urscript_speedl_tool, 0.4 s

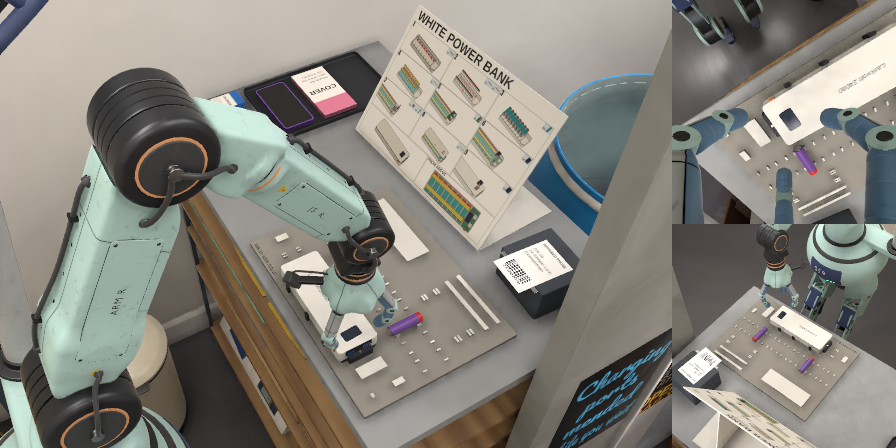R 19 959 655, -5 99 10, 51 -6 86, 79, tips 0 -47 147, 41 24 147, -41 24 146. Base. Camera 1062, 0 74 67, 100 0 0

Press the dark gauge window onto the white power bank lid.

speedl(in_tool([0.153, -0.039, -0.089, 0.12, -0.18, 0.00]), a=5)
rq_move(112)
set_thumb([0.000, 0.000, 0.000])
set_index([0.000, 0.000, 0.000])
set_middle([0.000, 0.000, 0.000])
set_base([0.000, 0.000, 0.000])
